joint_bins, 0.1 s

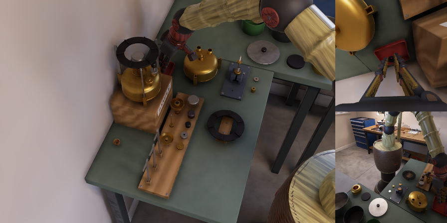R joints 6 33 30 71 11 25 -21, 795 -58 70, 35 4 -94, -11 99 0, 19. Torso joints 265. Camera 83 616 1162, 41 -40 -82, -71 -70 -2

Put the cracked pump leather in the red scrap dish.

128 132 128 125 128 126 128 34 128
